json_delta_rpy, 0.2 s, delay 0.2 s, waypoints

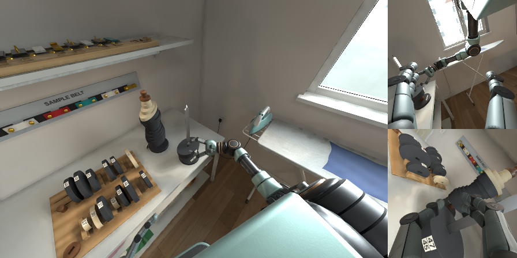R 556 -229 200, 55 82 -15, 55 -21 81, 30, tips 0 -24 146, 12 23 147, -12 23 147. L 199 11 309, 15 -99 5, -90 -16 -40, 126, tips 0 75 145, 12 -74 147, -12 -74 147. Base. Head -26 43. Camera 130 -48 783, 65 -31 -69, -44 -90 -1

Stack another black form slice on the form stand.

{"right": {"position": {"x": -2.8, "y": 8.0, "z": 2.0}, "rotation": {"roll": -0.3, "pitch": -0.1, "yaw": 0.0}, "thumb": {"thumb_x": 0.0, "thumb_y": 0.0, "thumb_z": 0.1}, "index": {"index_x": 0.0, "index_y": -0.1, "index_z": 0.1}, "middle": {"middle_x": 0.0, "middle_y": -0.3, "middle_z": 0.0}}, "left": {"position": {"x": -2.8, "y": 8.0, "z": 0.0}, "rotation": {"roll": -0.3, "pitch": -0.1, "yaw": 0.0}}, "base": {"forward": -51.1, "left": 80.9, "turn_left": 10.3}}
